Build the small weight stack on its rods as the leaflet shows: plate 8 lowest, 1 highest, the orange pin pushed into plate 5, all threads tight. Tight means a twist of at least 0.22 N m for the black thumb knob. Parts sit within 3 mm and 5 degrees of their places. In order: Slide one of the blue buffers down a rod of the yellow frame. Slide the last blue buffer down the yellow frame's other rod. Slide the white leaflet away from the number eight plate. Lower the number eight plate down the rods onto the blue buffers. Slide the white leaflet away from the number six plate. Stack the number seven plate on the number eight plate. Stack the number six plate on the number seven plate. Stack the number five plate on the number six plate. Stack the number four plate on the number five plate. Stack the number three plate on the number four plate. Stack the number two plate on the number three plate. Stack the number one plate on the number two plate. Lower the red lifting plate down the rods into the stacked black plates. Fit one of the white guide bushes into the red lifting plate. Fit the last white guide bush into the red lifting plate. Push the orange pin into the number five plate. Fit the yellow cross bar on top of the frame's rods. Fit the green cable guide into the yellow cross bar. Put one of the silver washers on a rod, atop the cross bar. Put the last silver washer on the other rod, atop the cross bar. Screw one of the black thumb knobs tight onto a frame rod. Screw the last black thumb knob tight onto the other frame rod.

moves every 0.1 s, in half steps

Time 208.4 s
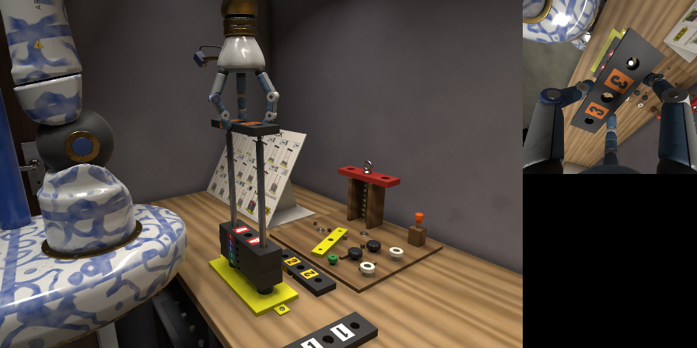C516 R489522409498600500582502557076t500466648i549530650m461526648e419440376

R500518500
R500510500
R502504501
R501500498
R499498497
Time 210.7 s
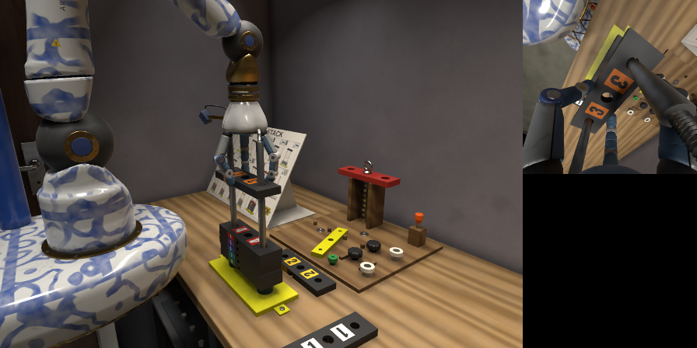C516 R490552409498600500582502557076t500466648i549530650m461526648e431440384

R498600499
R498584499
R498564499
R498540499
R498526499
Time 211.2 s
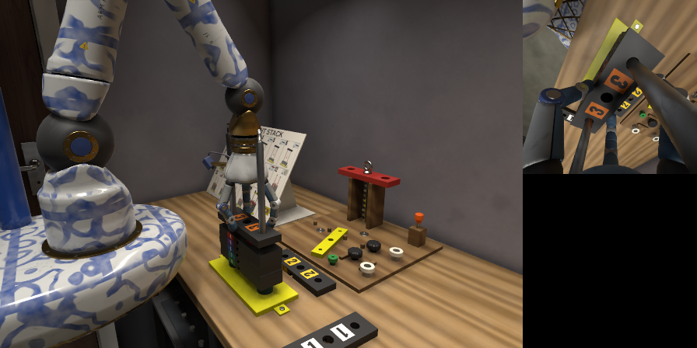C516 R489574409498600500582502557076t500466648i549530650m461526648e447444394

R500516500
R500510500
R498502499
R498498499
hold
hold
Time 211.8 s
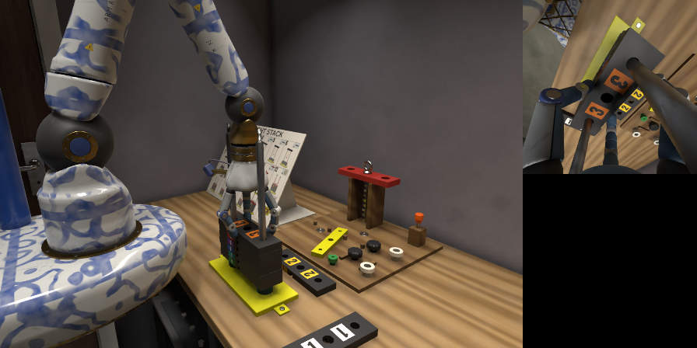C516 R489577409498600500582501557076t500466648i549530650m461526648e450445396

Rt500494500i503502501m487508500
Rt500490500i505503501m488507500
Rt500488500m485509499
R500504500t500494500i507502500m490507499
R500504500t500503500i507503499m495503500
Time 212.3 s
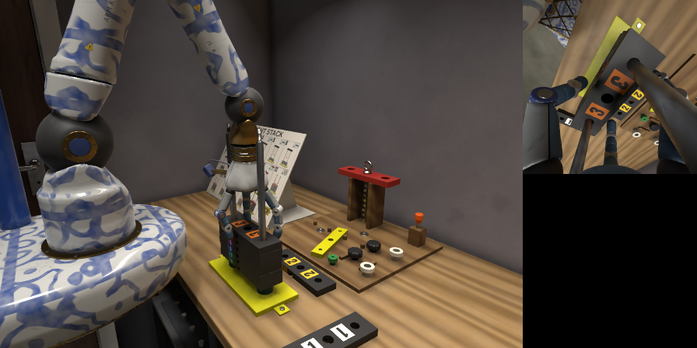C516 R489577409498600500582502557101t500456648i557534651m445536647e450445396

Rt500507500i506503499m498501501
Ri509505498m496500501
Rt500503499i511506496m494501500
Ri511505496m493501500
Rm493502499
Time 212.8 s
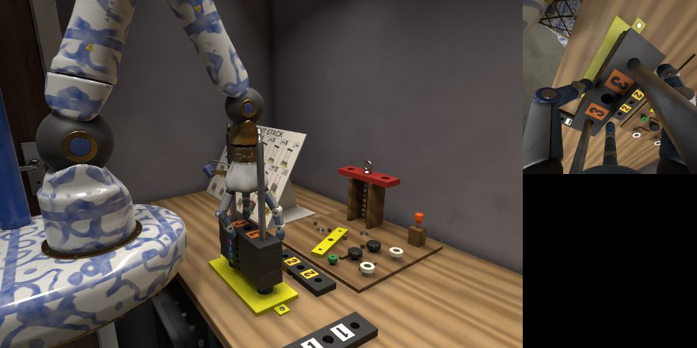C516 R489577409498600500582502557112t500463647i571541647m437537648e450445396

Rm494503499
Rm494503499
R500496500m494503499
R497484498m495503499
R493464496m497502499
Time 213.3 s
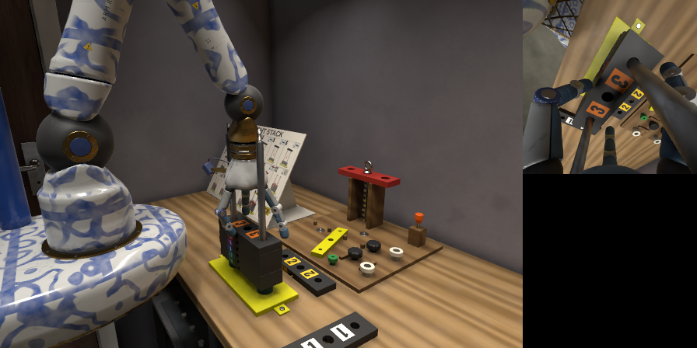C516 R489575409498600500582502557120t500463647i573542646m428542646e449445395

R493428496t500501499
R497396498
R498378499t500501499
R500376500t500501500
R505388503t500501500
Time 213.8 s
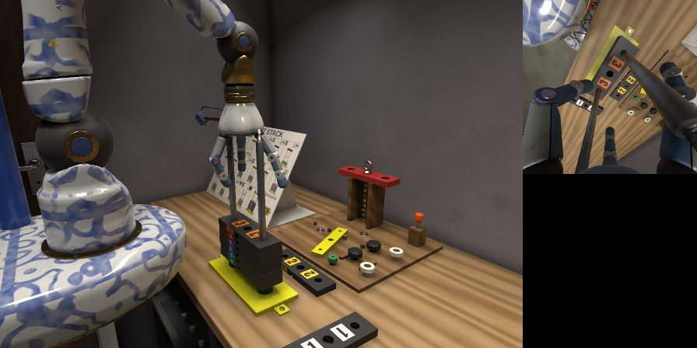C516 R488546409499600500582501557120t500464646i573542646m427542646e428440382

R509412508
R512440512
R510464511
R506482506
R503494502
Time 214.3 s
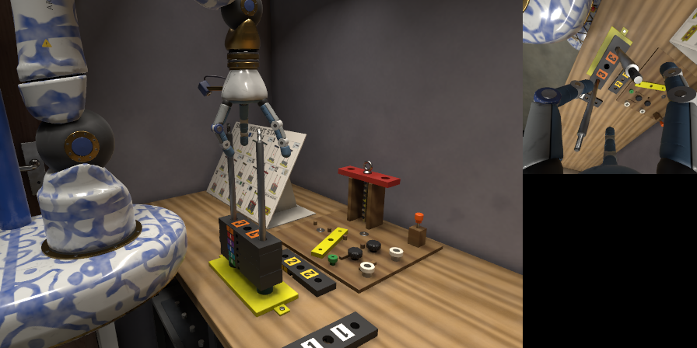C516 R490535411498600500582501557120t500465646i573542646m427542646e424440379

hold
hold
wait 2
Rt500482502i499500500m501499500
Rt500475502
Rt500467501
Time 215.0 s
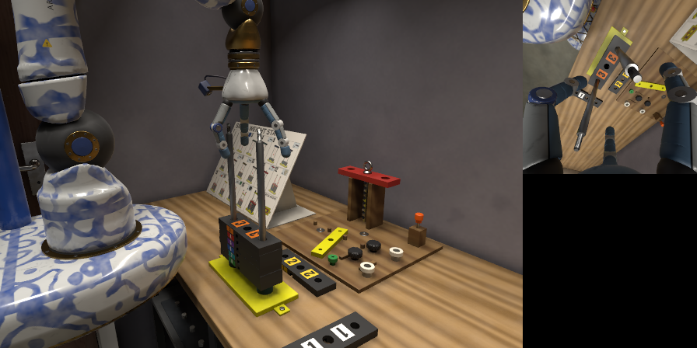C516 R490535411498600500582502557129t500449648i572541646m428542646e424440379

Rt500472500m501500501
Rt500481499i499500500
hold
Rt500496499
Rm500499500
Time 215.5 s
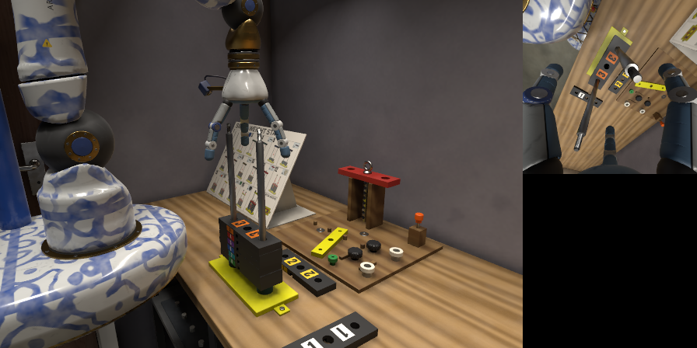C516 R490535411498600500582502557142t500420647i571541646m429542647e424440379

hold
Rt500501500i502501500m498501499
Rt500517505i502501499
Rt500517505
Rt500515504
Rt500508501i501500500
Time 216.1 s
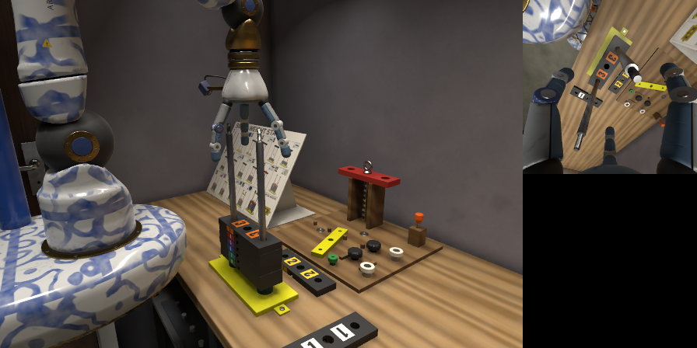C516 R490535411498600500582502557139t500435652i572542646m427542646e424440379

Rt500506500
Rt500505500
Rt500505500
Rt500505500
Rt500505499
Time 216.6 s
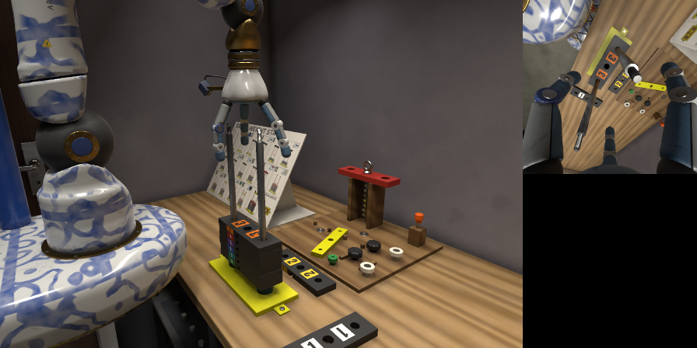C516 R490535411498600500582502557133t500444652i573542646m427542646e424440379

Rt500505499
Rt500505499
Rt500505499
R505502503t500505499
R514508511500502500500t500505499
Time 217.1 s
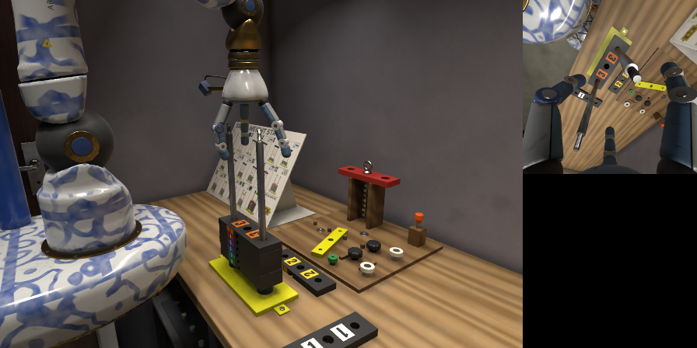C516 R491535411498600500582502557128t500453650i573542646m427542646e424440380

R528520527t500505499
R545534541t500505498
R560550551501502498500t500505498
R569566552501504498500t500504498
R567580543501504498500t500505498
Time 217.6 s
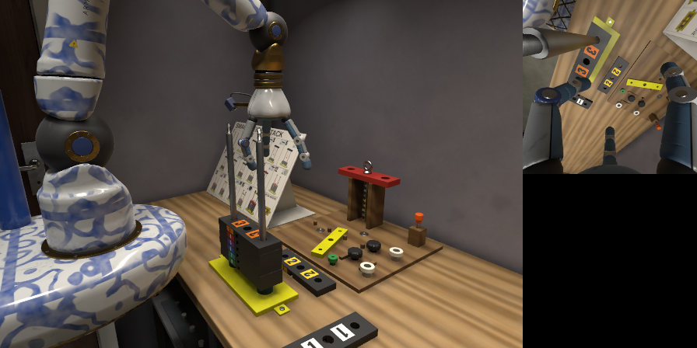C516 R503546422498600499583502556123t500461648i573542646m427542646e441442392

R561594527502504497500t500505498
R550604507t500504498
R539610486500502496500
R525608471500504496500
R513600459t500499500
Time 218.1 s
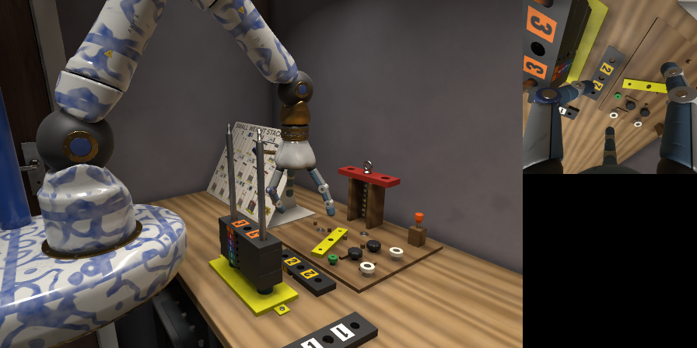C516 R515573422498600499585502553119t500466645i573542646m427542646e463452404

R507588458
R504574463501502498500
R501554472
R499532483
R499518490
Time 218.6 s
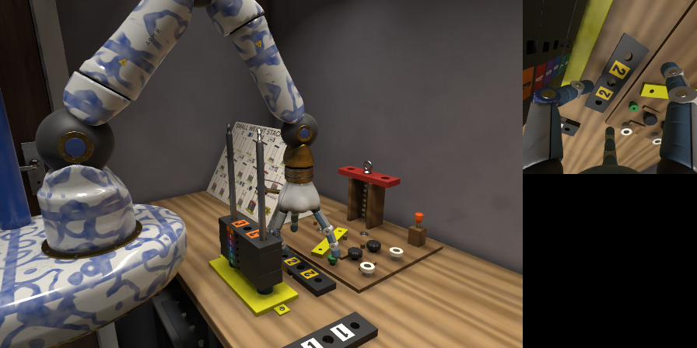C516 R517591414499600500586501552120t500465645i573542646m427542646e474460404

R500506496
hold
hold
hold
R500518500
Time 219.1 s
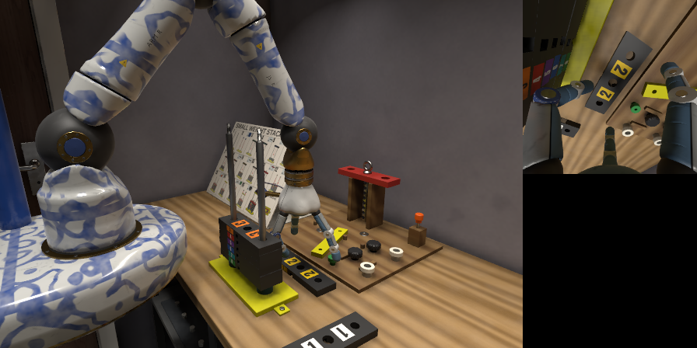C516 R517592413500600500586500552120t500465645i573542646m427542646e474460403

R499538502498500499500
R499552502
R497554501
R498544499501500498500
R500532500
